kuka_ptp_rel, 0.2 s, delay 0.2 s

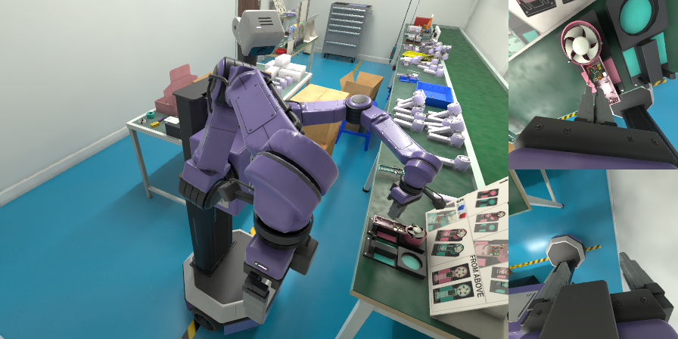R joints 170 -15 -49 94 53 -110 -13, 368 -441 343, 0 0 -100, 0 -100 0, 94. L joints 105 29 75 80 70 106 -19, 568 137 77, -2 5 -100, -56 -83 -3, 8. Torso joints 580. Base. Camera 433 -645 720, -37 70 -61, 87 50 5

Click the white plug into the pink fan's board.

L: PTP_REL {A1 1.20, A2 -0.70, A3 -2.17, A4 -0.68, A5 0.40, A6 -0.53, A7 -15.60}
L: GRIP(13.1)
